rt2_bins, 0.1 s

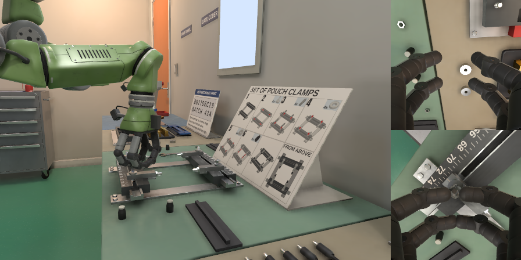R 337 -96 68, -7 0 -100, 71 70 -5, 8, tips 18 -12 130, 18 11 130, -18 6 130, -18 -6 130. L 428 413 129, 0 -1 -100, 9 100 -1, 33, tips 18 25 147, 18 -24 147, -18 -24 146, -18 25 147. Base. Camera 261 -716 273, 33 93 -18, 94 -34 1

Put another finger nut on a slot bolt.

0 128 128 127 128 128 128 255 128 128 128 128 128 128 128 128 128 128 128 128 128 128 128 128 128 128 186 128 128 128 128 128 128 128 128 128 128 128 128 128 128 128
